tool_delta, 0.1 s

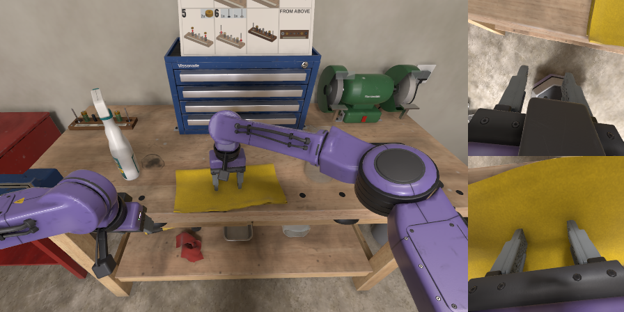R -19 504 432, -1 100 0, -99 -1 -12, 60. L -228 461 265, -1 94 34, 100 0 2, 52. Base. Head 0 42. Camera 1404, 0 67 74, 100 0 0

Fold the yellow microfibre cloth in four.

R500500504 L500500500500500500500 B500500500 E500501
